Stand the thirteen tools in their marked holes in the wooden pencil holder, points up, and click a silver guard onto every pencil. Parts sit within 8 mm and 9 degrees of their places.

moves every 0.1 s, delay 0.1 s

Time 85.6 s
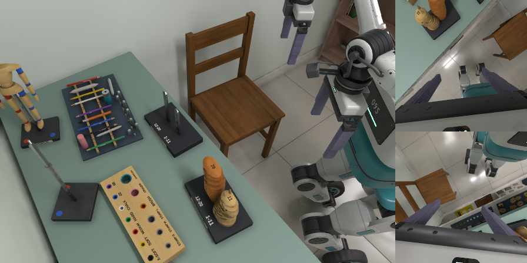C553 R576663456500600500499500400128e630616504 L582661367500600500501500600128e621611306

hold
R500498500 L500498500
R500493500e500493500 L500493500e500493500
R500486500e500486500 L500487500e500486500
R500481500e500481500 L500481500e500481500
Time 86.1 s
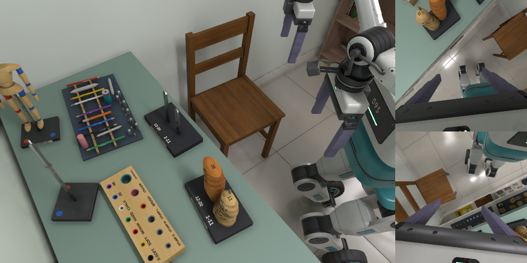C553 R576660457500600500499500400128e630615504 L582658367500600500501500600128e621610306

R500476500e500479499 L500476500e500479501
R500474500e500478499 L500474500e500478501
R500478500e500479499 L500477500e500479501
R500481500e500480500 L500480500e500480500
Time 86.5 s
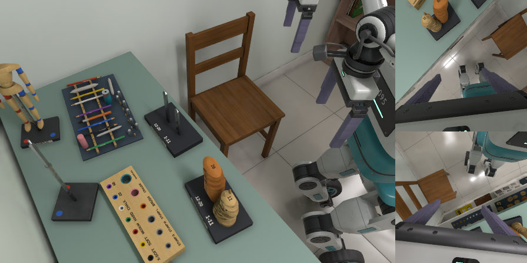C553 R576650456500600500499500400128e630606504 L582648367500600500501500600128e622601306

R500480500e500480500 L500480500e500480500
R500479500e500480500 L500480500e500480500
R500482500e500481501 L500482500e500480499
R500481500e500480501 L500481500e500480500
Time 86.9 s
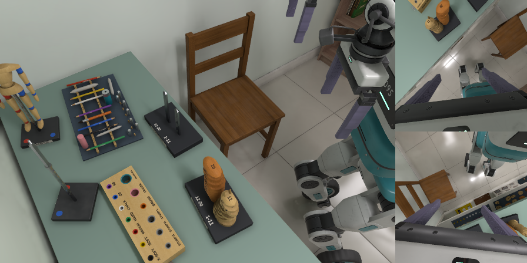C553 R576641456500600500499500400128e630597504 L582639367500600500501500600128e622592306

R500481500e500480500 L500480500e500480500
R500480500e500480500 L500480500e500480500
R500480500e500480500 L500481500e500480500
R500480500e500480500 L500481500e500480500
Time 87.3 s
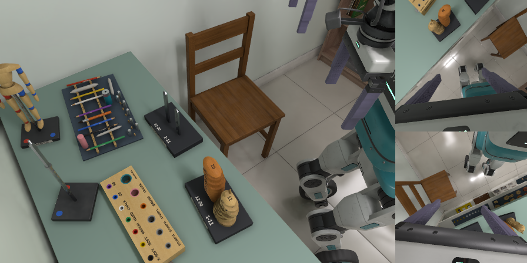C553 R576633456500600500499500400128e630588504 L582630367500600500501500600128e622583306

R500483500e500481501 L500483500e500481499
R500489500e500484502 L500488500e500483498
R500496500e500492502
hold
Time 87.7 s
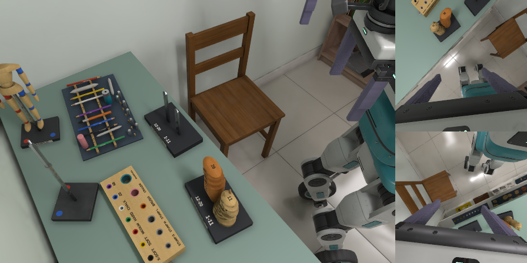C553 R576626456500600500499500400128e630580504 L582624367500600500501500600128e622575306

hold
hold
hold
B503500496
B511500483
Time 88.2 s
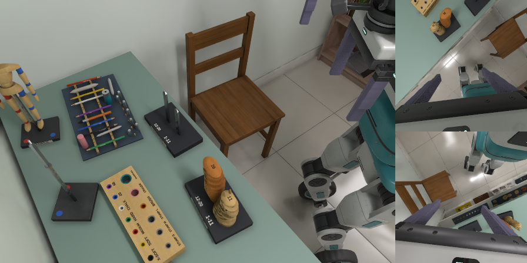C553 R576627456500600500499500400128e630580504 L582624367500600500501500600128e622575306

B522499465
R498501502 B532499450
L497500502 B539498440
B541498436
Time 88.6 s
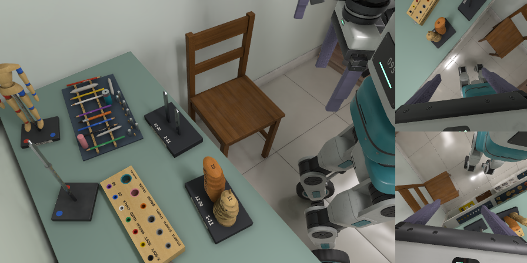C553 R574626465500600500490500401128e632580508 L571624376500600500510500599128e605575311

L500500501 B539498438
B534498446
B526498460
B514499477
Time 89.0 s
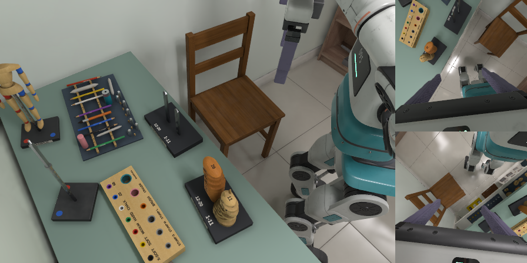C553 R570627484500600500472500404128e636580515 L551624396500600500528500596128e573575327

L502499498 B507500494
R502498497 B512500507
B526501516
R496502501 B541501522
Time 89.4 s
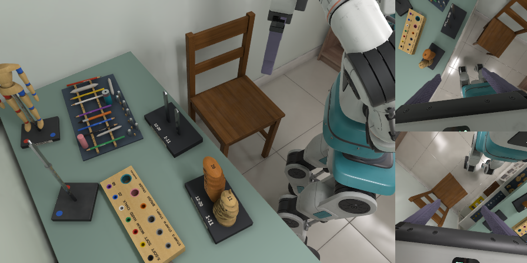C553 R569626488500600500469500405128e634580517 L547624401500600500532500595128e565575331

R495503502 L495502501 B552501527
B557501529
L500500499 B557502528
R500499499 B551501526
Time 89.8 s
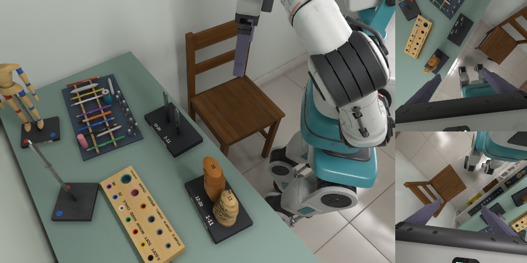C553 R542627488500600500476500403128e606580522 L526624400500600500524500597128e551575331

B541501521
B528501515
R503499500 B513500507
R503499500 B502500504
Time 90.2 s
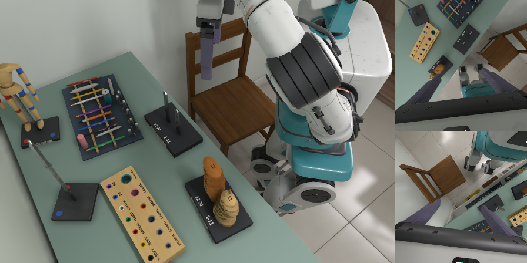C553 R518627487501600500482500402128e580580524 L508625397501600500518500598128e538575330

B498500509
B498500518
B500500527
B501500535
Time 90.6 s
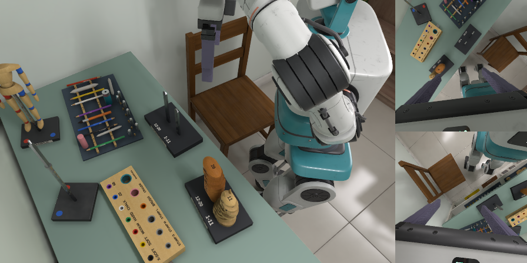C553 R516626484500600500485500401128e576580524 L509624395500600500515500599128e540575328

R499500499 B501500542
B500500549
B500500556
L500500499 B500500562
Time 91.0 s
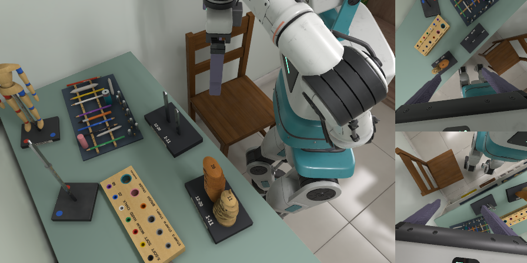C553 R507627473500600500498500400128e562580520 L512624383500600500502500600128e551575322

B500500567
B500500572
B500500575
B500500578
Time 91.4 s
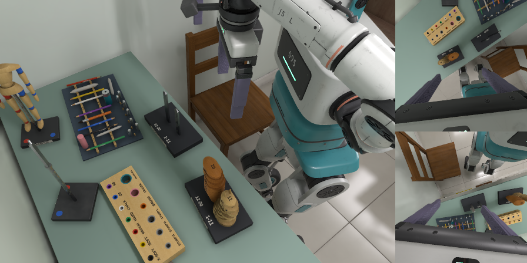C553 R497626453500600500518500402128e542580510 L520624366500600500482500598128e571575313

B500500580
R500500499 B500500582
B500500582
B500500581
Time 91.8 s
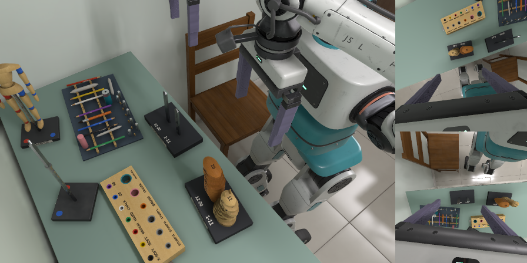C553 R491626427500600500541500409128e520580493 L534624348500600500459500591128e596575309

B500500580
B500500578
B500500575
B500500571
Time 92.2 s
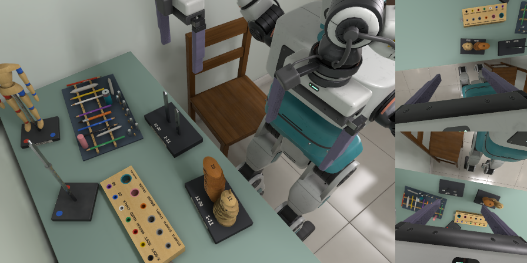C553 R491626400500600500562500422128e503579471 L552624334500600500438500578128e621575311

R500500501 B500500566
B500500561
B500500555
B500500548
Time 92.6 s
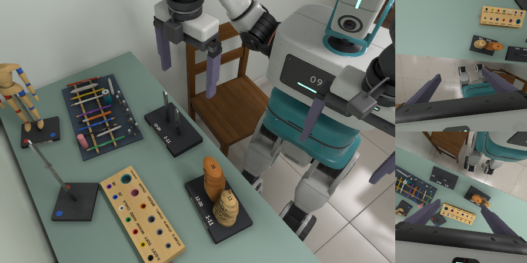C553 R496626378500600500577500436128e493580450 L569624326500600500423500564128e642575318

B500500541
B500500534
R500500501 B500500526
B500500517
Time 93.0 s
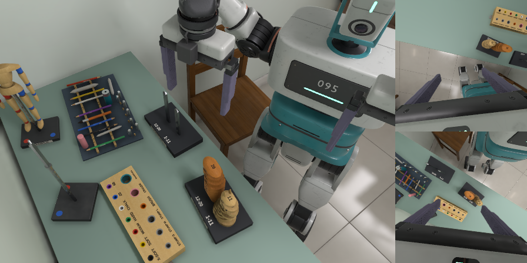C553 R502626365500600500585500447128e489580436 L581624322500600500416500554128e654575324

R499500501 L499500501 B500500509
hold
hold
hold
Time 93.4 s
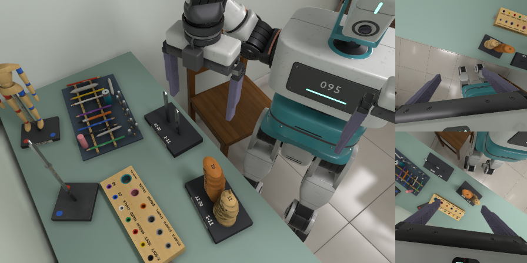C553 R503626361500600500586500450128e489580432 L584624322500600500414500551128e657575326

hold
hold
R498501500500501500500
R494503499500505499500
R488506498499510499500e491509500
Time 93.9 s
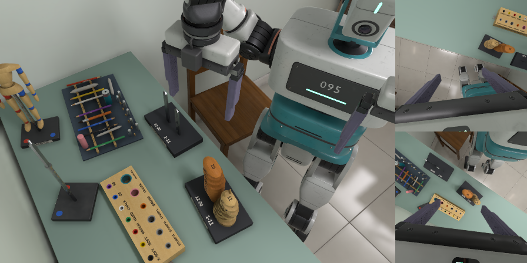C553 R503627362500600500586500448128e488580432 L584624322500600500414500551128e657575326

R481509497498514499500e485515500
R475512497498519498500e482519501
R469516497499525497500e481523503
R463522499499530496500e479528505
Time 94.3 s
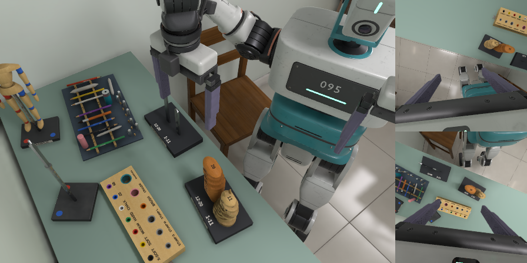C553 R494631360503600497570496429128e483586433 L584624322500600500414500551128e657575326

R457527502499534496500e478533508
R451531507500539497500e478536511
R447536513501544497500e480539514
R445541520503547497500e483540518
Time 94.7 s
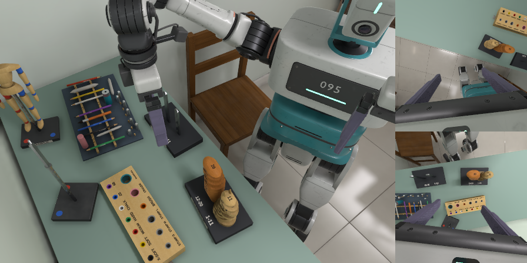C553 R474644362506600494522493403128e474599436 L584624322500600500414500551128e657575326

R444546529504550498500e487541522
R444549538506553499500e491540526
R445550548507554500500e495538528
R449549557509554502500e500534531
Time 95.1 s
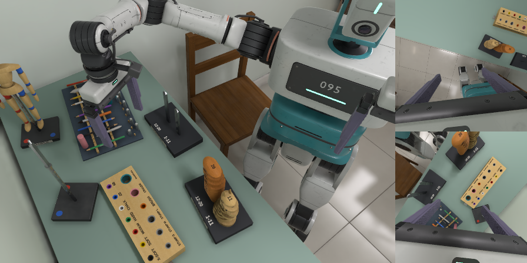C553 R449664376506600497447501415128e468617445 L584624322500600500414500551128e657575326

R455547565510553503500e504530533
R461543571511551505500e507525533
R468538575512548506500e510520532
R475531575512545507500
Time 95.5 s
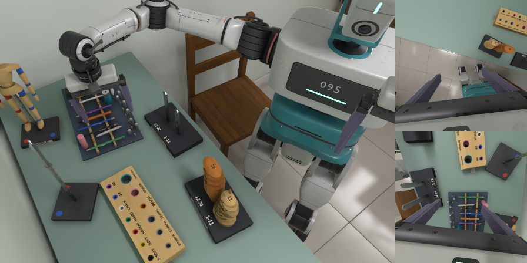C553 R430684406503600509402505479128e469631459 L584624322500600500414500551128e657575326

R481524572512540508500
R486518566511535508500
R491512558510529507500e511505519 Le501500500
R495507547509523506500e509501515
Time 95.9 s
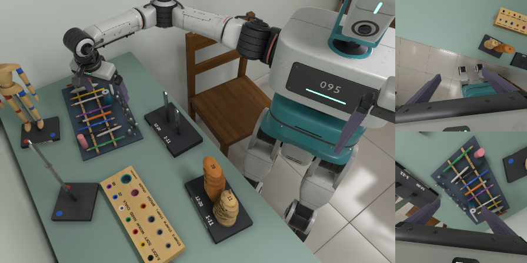C553 R423694436502597524407493537128e474637471 L584624322500600500414500551128e657575326

R497504535507516505500
R499502520504509503500
R500501509502504501500
hold
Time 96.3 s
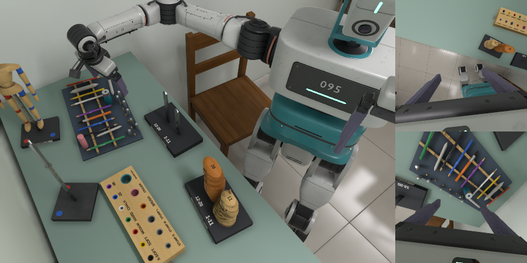C553 R422696450503595531418484555128e477638477 L584624322500600500414500551128e657575326

hold
hold
hold
R494503500499500497460
R487507501499500494460
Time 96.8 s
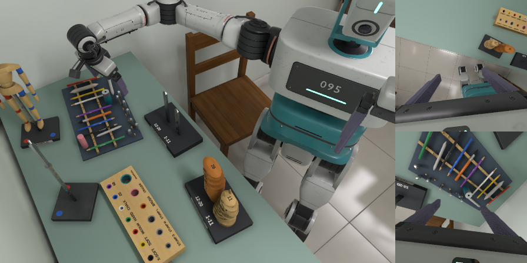C553 R422696450503595532418484555128e477638477 L584624322500600500414500551128e657575326

R482511502498500491460
R480513503498500489500
R484513502499500492460
R492512502500499497460
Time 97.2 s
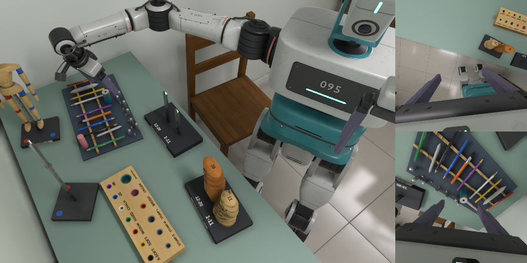C553 R414701451517594529417498556092e471636465 L584624322500600500414500551128e657575326

R498508502500499500460
R499503501499500500460
R500501500500500500466
hold
